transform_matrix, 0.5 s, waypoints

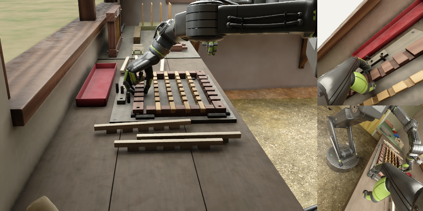R 440 -385 83, 0 0 -100, -35 94 0, 43, tips 15 18 124, 24 75 125, 7 76 125, -10 40 66, -21 39 59. L 612 -3 16, 1 1 -100, -94 -35 -1, 25, tips 14 -27 124, 23 -67 125, 6 -67 125, -10 -43 56, -22 -42 51. Base. Camera 221 1016 378, 28 -89 -36, -95 -30 -1
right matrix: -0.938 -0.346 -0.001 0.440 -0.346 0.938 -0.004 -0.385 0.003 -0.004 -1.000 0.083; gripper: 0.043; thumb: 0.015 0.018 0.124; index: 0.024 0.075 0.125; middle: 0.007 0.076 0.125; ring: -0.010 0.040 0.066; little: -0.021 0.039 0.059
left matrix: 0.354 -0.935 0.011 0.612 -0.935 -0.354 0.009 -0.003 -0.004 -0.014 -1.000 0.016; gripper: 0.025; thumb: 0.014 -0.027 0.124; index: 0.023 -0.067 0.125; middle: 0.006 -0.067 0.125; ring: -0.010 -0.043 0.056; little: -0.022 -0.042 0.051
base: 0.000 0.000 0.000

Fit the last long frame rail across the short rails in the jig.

right matrix: -0.938 -0.346 -0.002 0.441 -0.346 0.938 -0.005 -0.386 0.003 -0.004 -1.000 0.083; middle: 0.006 0.076 0.125
left matrix: 0.354 -0.935 0.010 0.603 -0.935 -0.354 0.010 -0.006 -0.006 -0.013 -1.000 0.013; gripper: 0.009; thumb: 0.020 -0.056 0.113; index: 0.021 -0.051 0.120; middle: 0.005 -0.052 0.119; ring: -0.010 -0.042 0.056; little: -0.022 -0.041 0.051
